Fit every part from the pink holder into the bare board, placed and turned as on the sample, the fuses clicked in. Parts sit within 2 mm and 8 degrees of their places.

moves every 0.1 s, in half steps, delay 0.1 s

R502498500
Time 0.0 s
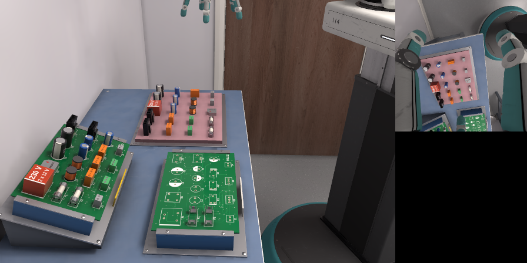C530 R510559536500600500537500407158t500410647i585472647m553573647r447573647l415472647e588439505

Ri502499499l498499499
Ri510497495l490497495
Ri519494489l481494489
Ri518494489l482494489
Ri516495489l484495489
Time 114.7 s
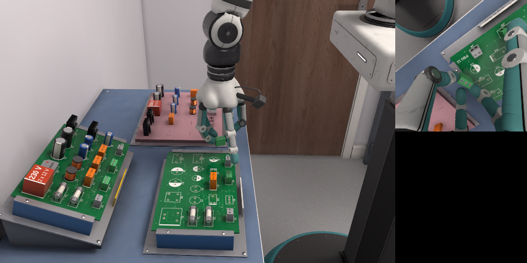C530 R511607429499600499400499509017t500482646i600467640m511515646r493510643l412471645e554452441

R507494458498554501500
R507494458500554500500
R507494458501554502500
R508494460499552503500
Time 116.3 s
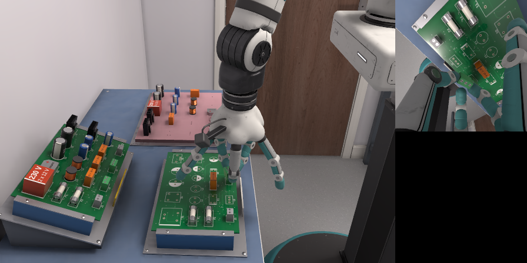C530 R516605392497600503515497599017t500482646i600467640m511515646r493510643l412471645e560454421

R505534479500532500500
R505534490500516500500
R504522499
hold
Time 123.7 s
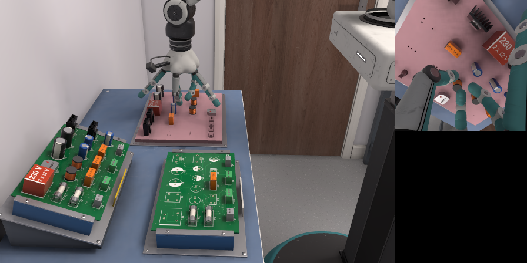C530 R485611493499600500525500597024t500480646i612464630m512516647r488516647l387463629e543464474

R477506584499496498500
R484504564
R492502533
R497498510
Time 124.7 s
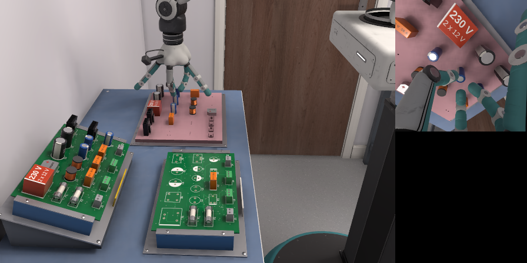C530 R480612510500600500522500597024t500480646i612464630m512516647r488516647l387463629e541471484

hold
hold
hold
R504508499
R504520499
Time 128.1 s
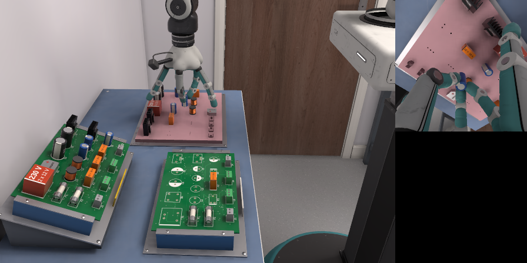C530 R490606478500600501523499597012t500485646i595469643m508512646r492511646l411471645e547458467

R533498403
R533500403m493489493
R533500403
R533500403
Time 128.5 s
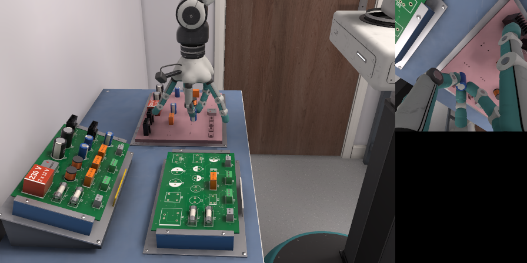C530 R497606456500600501523499597012t500485646i595469643m508511646r492511646l411471645e549455455

R531498404
R532500406
R532502408
R530504413
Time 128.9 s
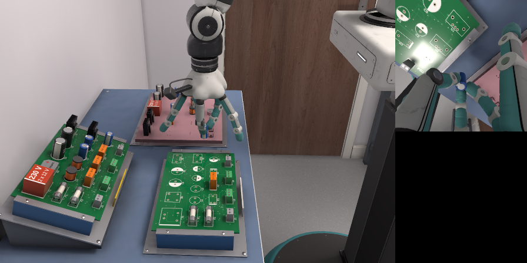C530 R504606435500600501523499597012t500485646i595469643m508511646r492511646l411471645e551454444

R523508428
R517512450
R509508475
hold
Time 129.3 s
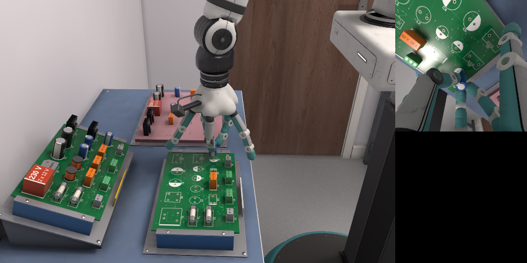C530 R508608423500600501523499597012t500485646i595469643m508511646r492511646l411471645e552455437

hold
R503498503
hold
hold
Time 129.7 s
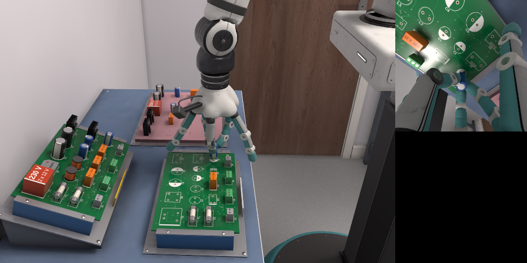C530 R508608423500600500522500597012t500485646i595469643m508511646r492511646l411471645e552455437

R501498504
hold
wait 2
R501500502500498500500
hold
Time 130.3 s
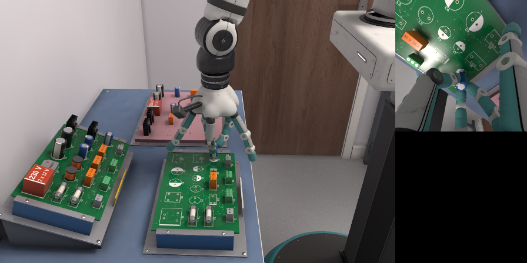C530 R508609423500600500522500597012t500485646i595469643m508511646r492511646l411471645e552455437

R503502501
R503502501
R503502501
R501504502
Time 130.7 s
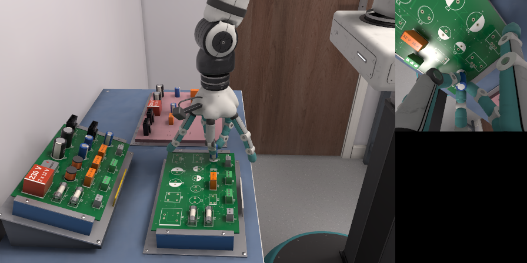C530 R508609423500600500522500598012t500485646i595469643m508511646r492511646l411471645e551455437

R503504503
R503504503
hold
hold
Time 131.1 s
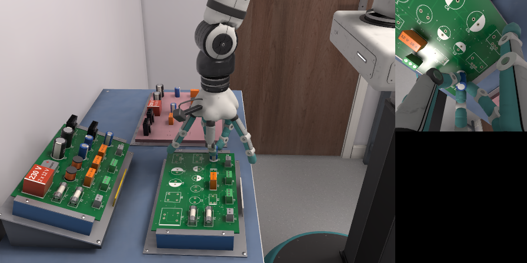C530 R508610423500600500522500598012t500485646i595469643m508511646r492511646l411471645e550456437

hold
R501500502t500507497i503499498m497495497r503495497
R501502502t500500499i501500500m500499500r500499500
Rt500499500m500501500r500501500
Rm500501500r500501500
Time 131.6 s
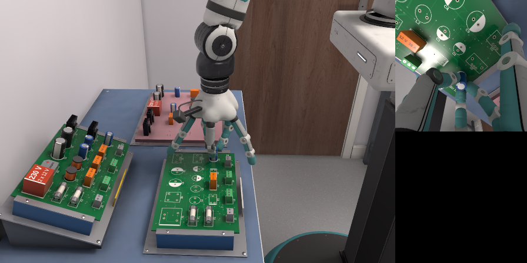C530 R508611423500600500522500598015t500483646i595469643m509512647r491511647l411471645e550456437

R503498501t500499500m501501500r500501500
Rm501501500r499501500l498500499
Rt500496499i503499498m503503499r497504499l496499498
R501496502t500497500
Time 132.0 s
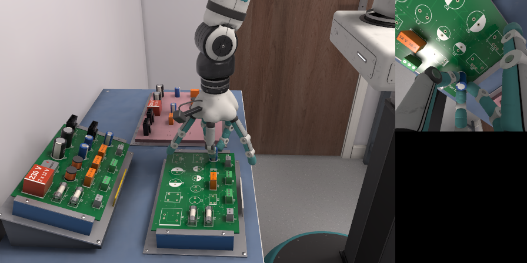C530 R508611423500600500522500598018t500482646i596469643m510514647r490513646l409471645e550456437

R501494502t500498500i507497495r498503500l491497495
R501490502i510497493m501501501l487496492
R502476506500498500500m500501501l486495491
R500462517500496500500t500499500i507498494r499501500l488496491
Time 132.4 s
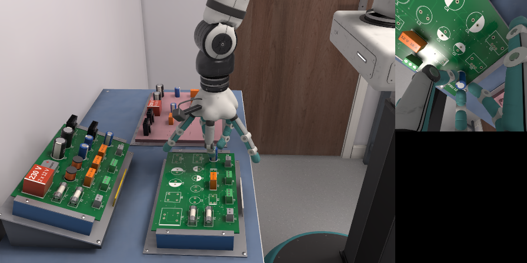C530 R507610423500600500521500598024t500480646i603466637m512516646r488516646l399467639e551456437

R495462547500490500500i506498495m500501500l491497493
R488474578500484500500i506498494
R484494596500482500500l496499496
R484510601500480500500t500500501i502499498
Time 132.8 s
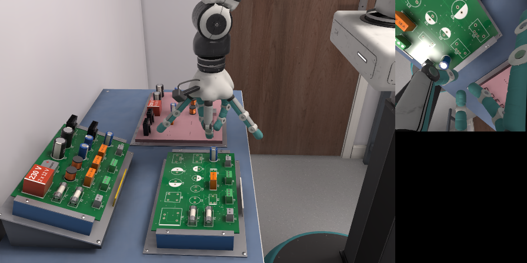C530 R505603438500600500511500599026t500479646i610465632m512517647r488517646l389464631e554451446

R483518599500478500500i502499498
R483518599500478500500
R484518601502480499500i503499497
R484518601503480501500
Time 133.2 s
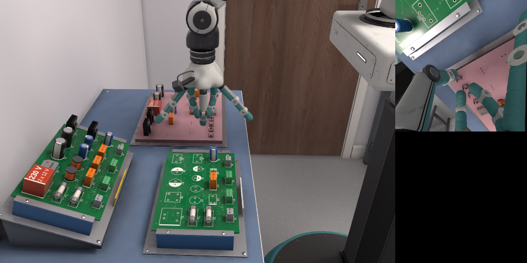C530 R501608460501600500495500600026t500479647i610464632m512517647r487517646l387464629e549455458

R484518601501478502500
R484518601501478502500
R485518598500480500500
R485518592502482499500
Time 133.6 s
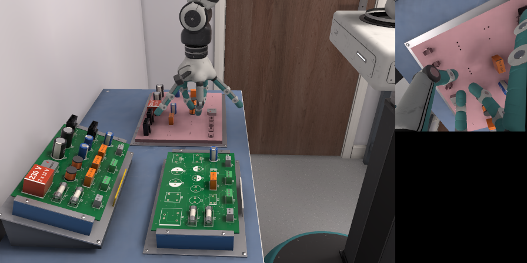C530 R497612481500600499479501598026t500479647i611464631m512517647r487517646l387464629e545460470

R488514578503484501500
R492510557501488502500
R496504529501494502500
R499500509
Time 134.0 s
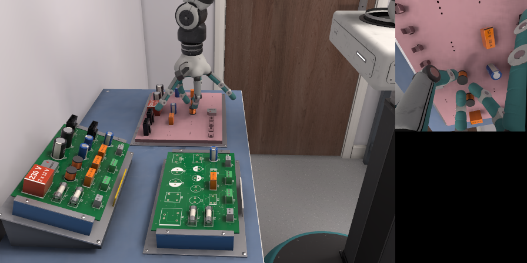C530 R494615494500600499471501596026t500479647i611464631m512517647r487517646l387464629e544464477

hold
R502498499
R502500499
R502508499
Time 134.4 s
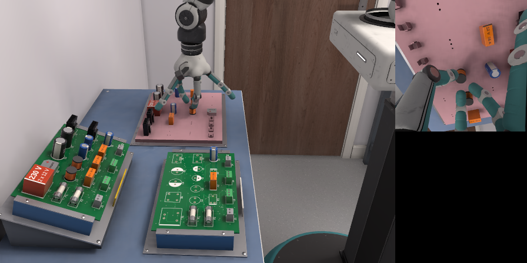C530 R494615494500600500470500595026t500479647i611464631m512517647r487517646l387464629e544464477

R502516499
R502520499
R502516499500500500500
R502510499
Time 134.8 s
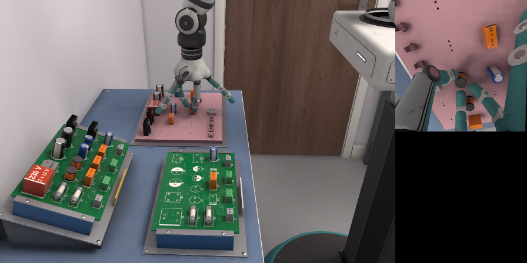C530 R494618494500600500470500595026t500479647i611464631m512517647r487517646l387464629e542466478

hold
R503498501
Rt500503500m499498500r501499501
Rt500506500m497496500r503497501
Rm497496500
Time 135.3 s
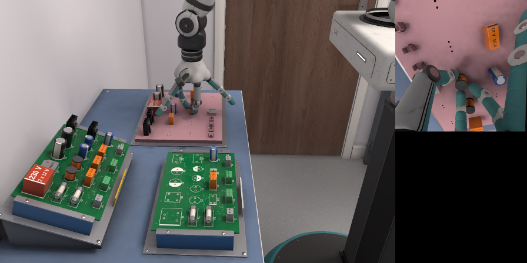C530 R494619494500600500470500595025t500479647i611464631m512517647r487517646l387464629e541467478

Rt500506500m497495500r504495500
Rt500501499m500499499r504495499
Rt500502499m499498499r501498499
Rt500508495i501500499m496494496r504495496l502500502
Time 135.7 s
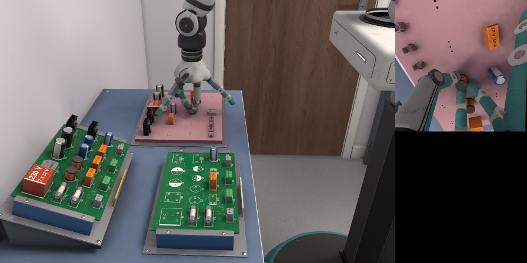C530 R494619494500600500470500595017t500484648i611464631m510514648r490514648l387464629e541467478

Rt500513493i497501502m493491495r505492494l506502505
Ri494502505
Rt500511494i493502505m494492495l506502505
Ri496501503r506492495l506502505
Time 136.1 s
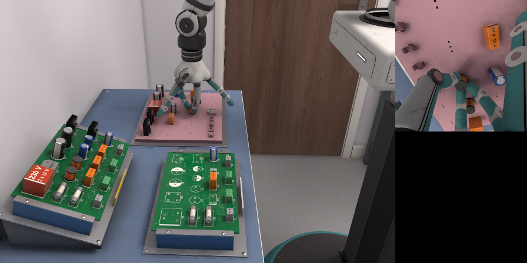C530 R494619494500600500470500595015t500485647i604466637m509513647r490513647l392465633e541467478

Ri498501502l506502505
Rt500512494l506502504
R502494499i501500500m494491495l506502504
R501478497t500512493l507502504
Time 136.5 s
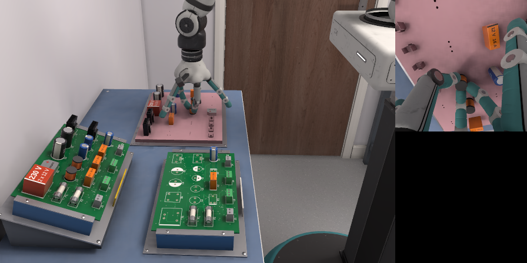C530 R494619494500600500470500595015t500485647i600468640m509513647r490513647l398467638e541467478

R502460488t500513493m494491494r507491494l507502504
R503452458m494490494l507502504
R504454428m493490494l507502503
R506468405
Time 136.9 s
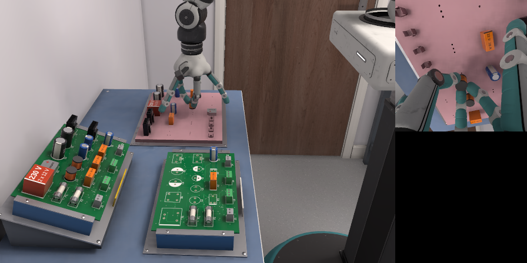C530 R494612490500600500470500595015t500485647i599468641m509513647r491513647l406469643e545462474

R504482395r508491494
R503492393t500514492m493489493
R505494393r508490493
R505494393
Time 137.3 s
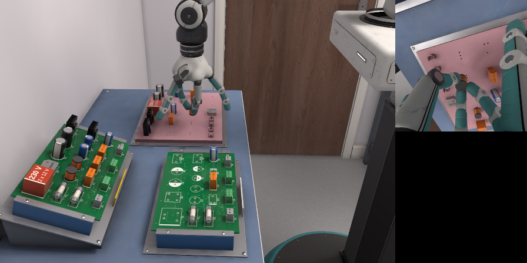C530 R495608465500600501470499595015t500486647i599468641m509513647r491513647l411471645e547457458

R506492395
R506492395
R506494395
R505494393
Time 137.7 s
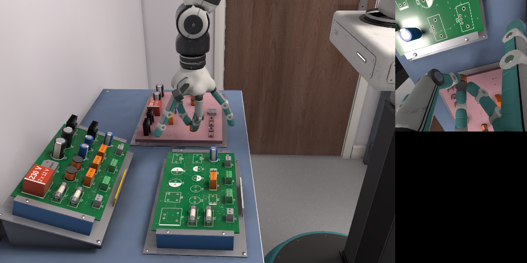C530 R496607441500600501470499595015t500486647i599468641m509513647r491513647l411471645e548456446

R505494393
R506494395
R504494395
R505498397498500501500
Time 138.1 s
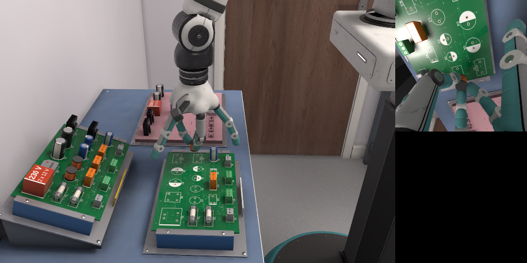C530 R497606417500600501470499595015t500486647i599468641m509513647r491513647l411471645e550458433

R504506402
R505518425
R503526454
R503520480
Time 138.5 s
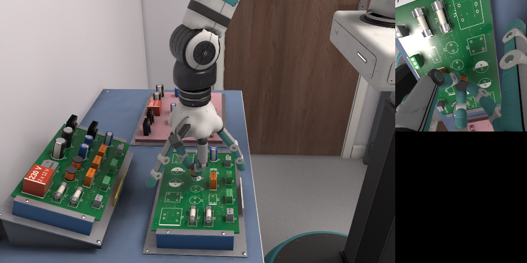C530 R497608400499600501470499596015t500486647i599468641m509513647r491513647l411471645e550461425

hold
hold
hold
R503498501498500501500
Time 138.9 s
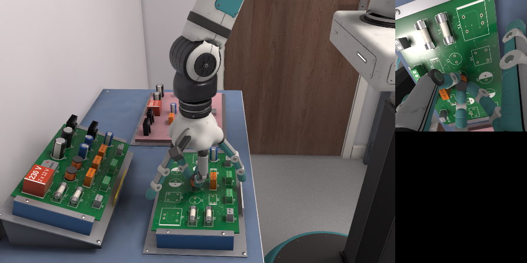C530 R497611397499600500470500596015t500486647i599468641m509513647r491513647l411471645e549463423

R503500501496500501500m492488492
hold
R501502502
R501502502
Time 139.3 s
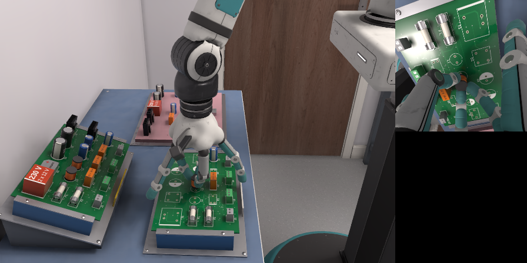C530 R498611397499600499470501596015t500486647i599468641m509513647r491513647l411471645e548463424

R503504503
R503504503
R503504501
hold
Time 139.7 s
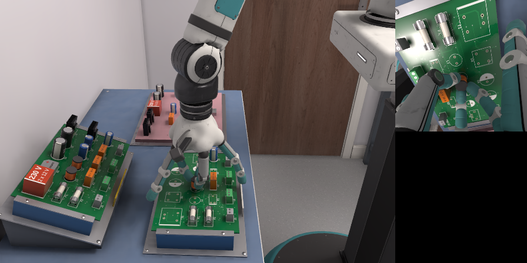C530 R497612397499600499470501596015t500486647i599468641m509513647r491513647l411471645e548464423

hold
hold
R501500504t500507496i501500500m496494496r504495497
R501502504t500501500m500499500r500499500
Rt500499500m500501500r500501500
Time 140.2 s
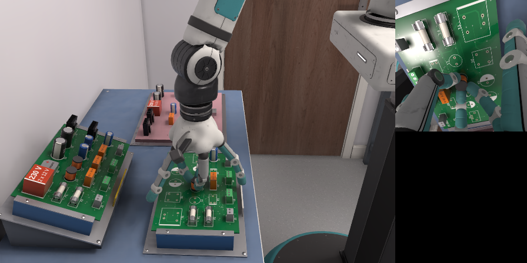C530 R497613397499600499470501595015t500485647i599468641m510513647r491513647l411471645e547464423

R503498501m500501500r500501500
Rt500499499i499500501m501501499r500501499
Rt500499499i500500501r499501499l498500499
R501498502t500494500i502499499m503504500r497504500l496499498
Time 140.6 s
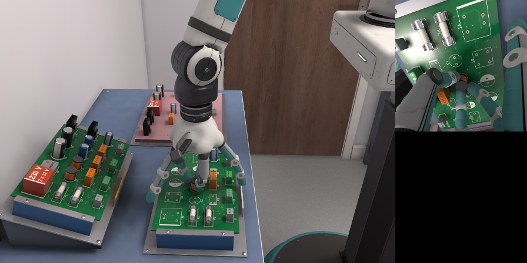C530 R497613397499600499470501596019t500483647i599468641m511515646r490515646l411471644e547464423

R501496502t500495500i507497494l486496493
R501494502i509497493m502502500r498502500l486495492
R501490504i510497492l484495489
R504474509500502500500i508497493l489496491
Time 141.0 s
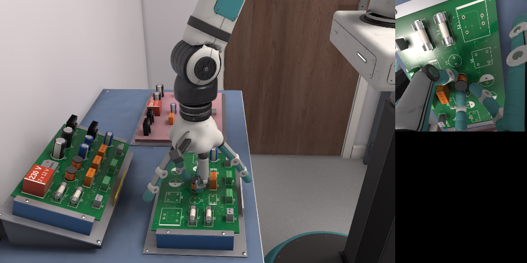C530 R497612397499600499470501595027t500478647i607465634m513517646r487517646l396466637e548464423

R505458519500506500500t500498500m501502500r499502500l492497493
R506460549500516500500t500496500i503499497m502503500r498503500l495498496
R511474582500526500500t500497500
R513492598500532500500i503499497
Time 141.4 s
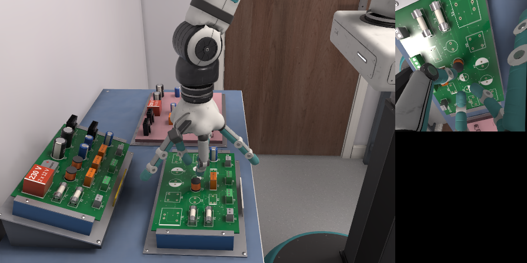C530 R498605407499600499482501598033t500475647i611464631m514520646r486519646l387463629e551457430

R515504604502534499500
R515512604502536499500
R515514604500536500500
R513514604500534500500
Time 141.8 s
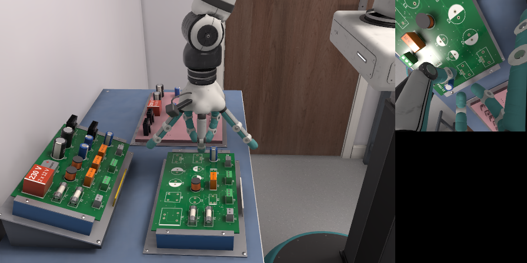C530 R501607426499600499505501600034t500475647i611464631m515520646r485520646l387463629e551455438

R514512606502534499500
R516514606502536499500
R515514604502534499500
R515514604502534499500
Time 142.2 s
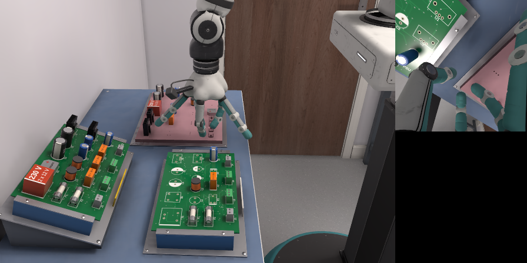C530 R504611452500600499534501594034t500475647i611464631m515520646r485520646l387463629e548456453

R515514604500534500500
R515514604500534500500
R513512604502534499500
R512512603502534499500
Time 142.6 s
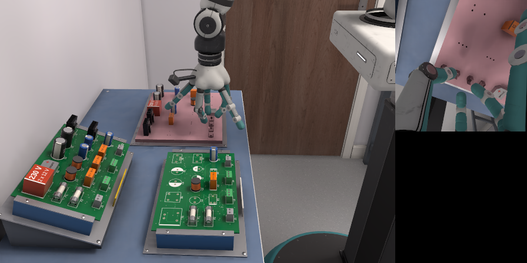C530 R506614472500600499554501584034t500475647i611464631m515520646r485520646l387463629e547457464

R515514597502534499500
R513514581502528499500
R508512559501520502500
R506506532
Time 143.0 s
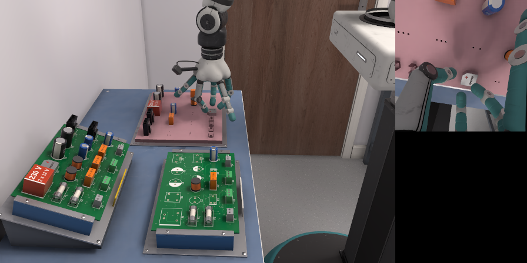C530 R509617492500600499573501568034t500475647i611464631m515520646r485520646l387463629e547461478

R504500509502502499500
R502498499502500499500
hold
R502500499
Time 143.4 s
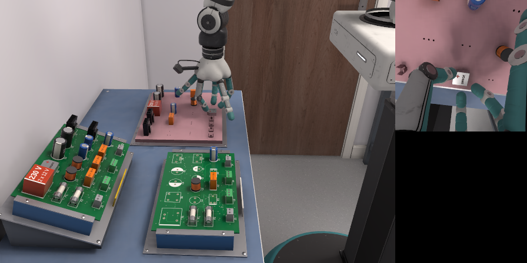C530 R509617493500600500574500567034t500475647i611464631m515520646r485520646l387463629e547461479

R502508499
R500516500
R500518500
R502516499
